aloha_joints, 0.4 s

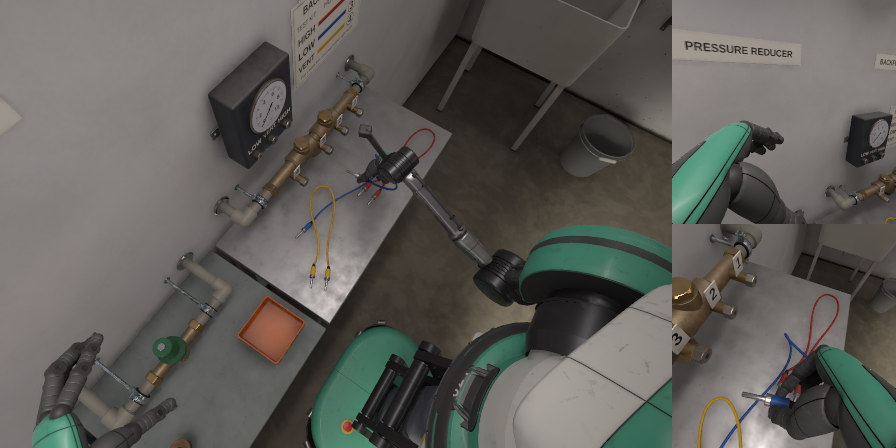R joints 2 13 11 110 -5 -93 92, 444 -384 136, 39 27 -88, -3 -95 -31, 2, tips 17 35 125, 16 59 126, 6 45 63, -10 43 56, -22 42 51. L joints 14 54 13 121 89 -59 26, 458 223 488, 21 -73 -65, -91 9 -40, 96, tips 15 12 123, 21 -106 124, 4 -106 125, -13 -107 122, -28 -104 102. Torso joints 407. Base. Camera 273 119 990, 17 -37 -91, -83 -55 7
[0.253, 0.936, 0.235, 2.113, 1.557, -1.037, 0.453, 1.00, 0.015, 0.012, 0.123, 0.021, -0.106, 0.124, 0.004, -0.106, 0.125, -0.013, -0.107, 0.122, -0.028, -0.104, 0.102, 0.036, 0.226, 0.200, 1.919, -0.090, -1.624, 1.598, 0.02, 0.017, 0.035, 0.125, 0.016, 0.059, 0.126, 0.006, 0.045, 0.063, -0.010, 0.043, 0.056, -0.022, 0.042, 0.051, 0.407, 0.000, 0.000, 0.000]

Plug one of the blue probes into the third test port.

[0.251, 0.936, 0.236, 2.114, 1.557, -1.037, 0.453, 1.00, 0.015, 0.012, 0.123, 0.021, -0.106, 0.124, 0.004, -0.106, 0.125, -0.013, -0.107, 0.122, -0.028, -0.104, 0.102, 0.187, 0.225, 0.192, 1.760, -0.169, -1.711, 1.680, 0.00, 0.018, 0.048, 0.121, 0.018, 0.047, 0.122, 0.006, 0.045, 0.063, -0.011, 0.044, 0.055, -0.022, 0.042, 0.051, 0.408, 0.000, 0.000, 0.000]
